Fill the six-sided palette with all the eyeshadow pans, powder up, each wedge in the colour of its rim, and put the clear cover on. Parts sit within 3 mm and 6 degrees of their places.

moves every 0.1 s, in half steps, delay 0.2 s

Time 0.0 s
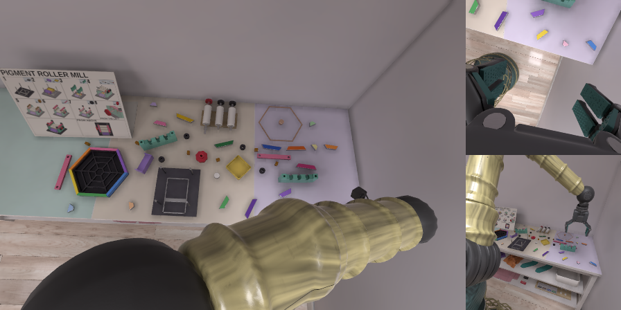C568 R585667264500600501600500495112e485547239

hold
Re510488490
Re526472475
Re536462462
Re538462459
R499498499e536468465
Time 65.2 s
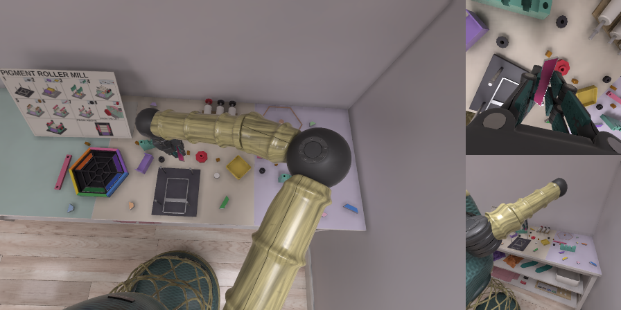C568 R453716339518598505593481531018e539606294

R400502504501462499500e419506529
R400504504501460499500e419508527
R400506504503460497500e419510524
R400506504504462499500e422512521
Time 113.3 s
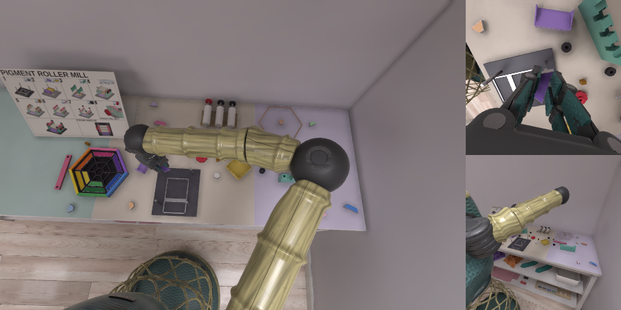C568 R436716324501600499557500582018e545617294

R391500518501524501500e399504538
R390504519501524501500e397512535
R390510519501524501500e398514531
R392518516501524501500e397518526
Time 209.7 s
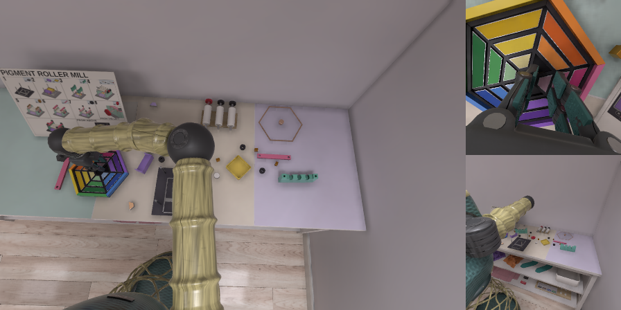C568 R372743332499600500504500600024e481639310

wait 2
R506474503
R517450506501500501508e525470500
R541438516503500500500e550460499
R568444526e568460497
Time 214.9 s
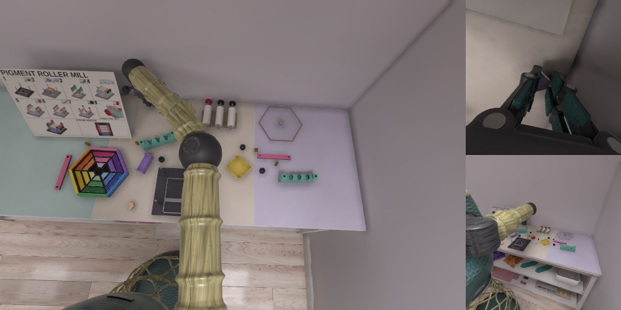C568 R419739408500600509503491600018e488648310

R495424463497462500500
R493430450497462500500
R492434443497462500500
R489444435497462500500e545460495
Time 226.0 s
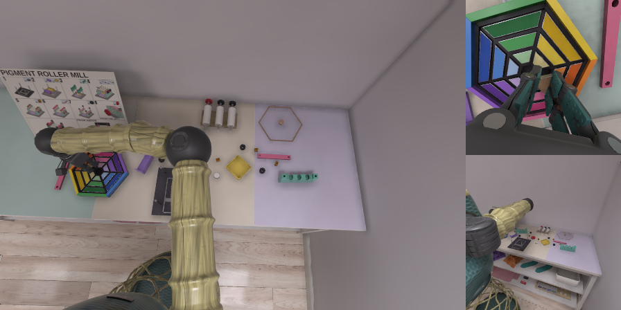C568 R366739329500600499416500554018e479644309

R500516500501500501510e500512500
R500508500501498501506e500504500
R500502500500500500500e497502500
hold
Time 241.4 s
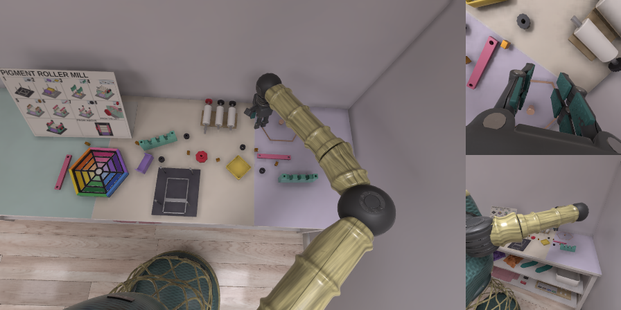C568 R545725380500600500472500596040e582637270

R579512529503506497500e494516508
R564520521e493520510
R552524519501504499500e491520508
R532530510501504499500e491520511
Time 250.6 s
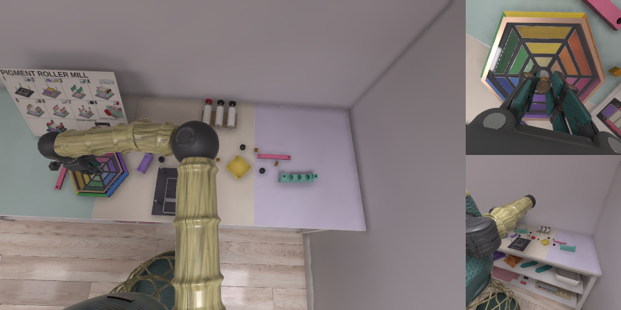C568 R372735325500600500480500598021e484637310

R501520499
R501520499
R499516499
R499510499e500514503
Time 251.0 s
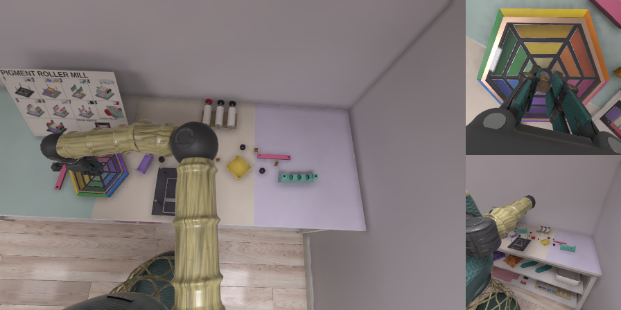C568 R372739325500600500481500598021e483638310

Re503510503
hold
hold
R499502501500500500517
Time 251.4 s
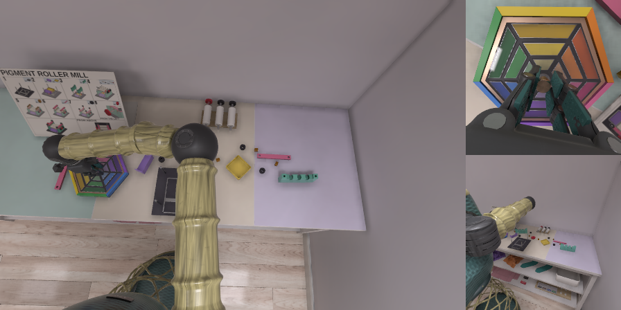C568 R372740324500600500481500598021e483640310

hold
R500502500
hold
R506488494
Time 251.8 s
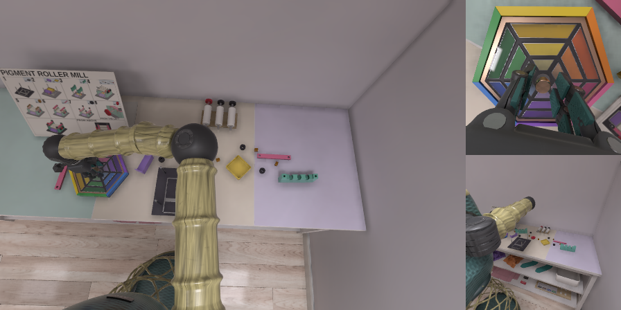C568 R372741325500600500481500598038e483640310

R513470485
R521448473500500500532e530462499
R530430462e540452497
R536420456e547448496
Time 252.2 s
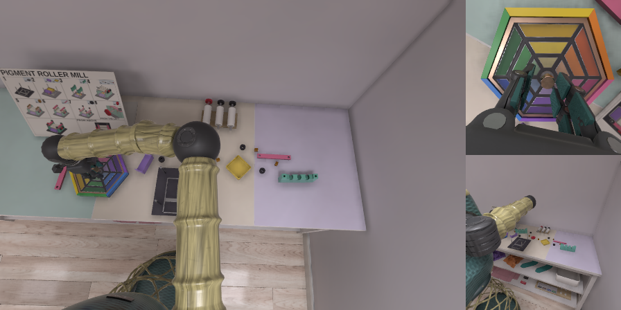C568 R374735322500600500481500598038e486635310

R537416455e547442493
R536422456e542448492
R531430463
R524442470
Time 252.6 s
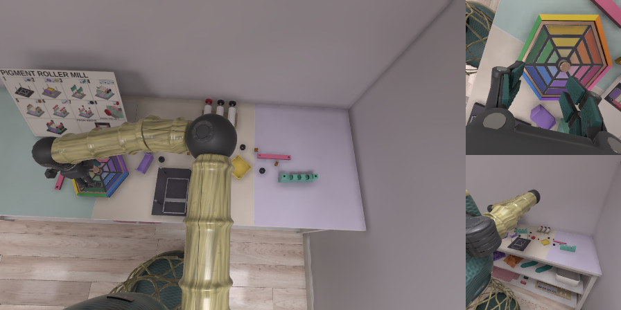C568 R382718312500600501481499598070e496624308

R517458477
R511476486e513486496
Re507498499
hold
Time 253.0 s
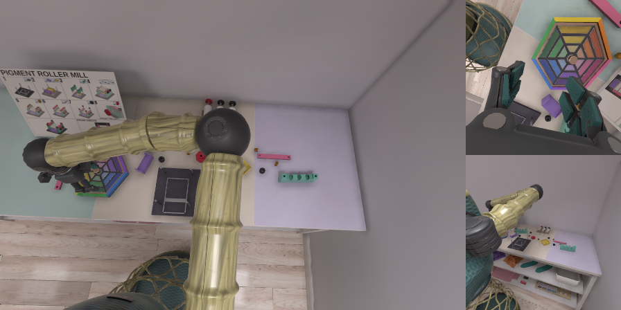C568 R386708307500600500481500598070e501616307

hold
R499498499
hold
hold
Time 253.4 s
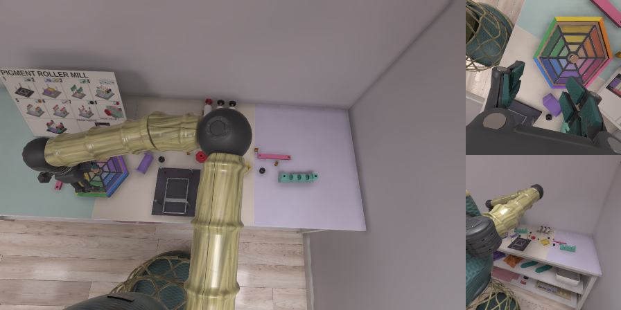C568 R386708307500600500481500598070e501617307

hold
hold
hold
hold
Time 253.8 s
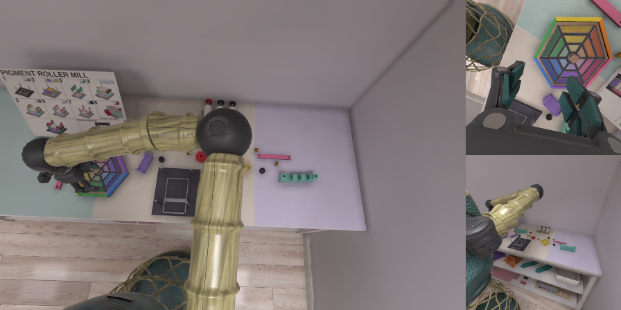C568 R386708307500600500481500598070e501616307

hold
hold
hold
hold
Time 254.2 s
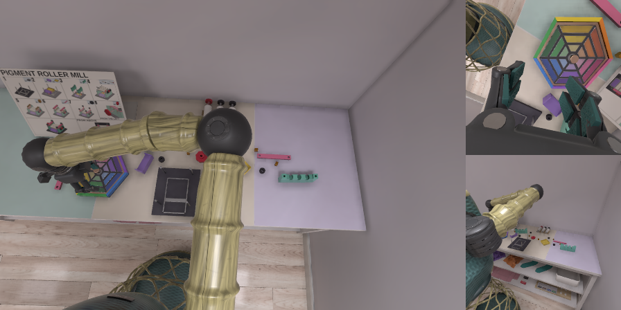C568 R386708307500600500481500598070e501616307

done
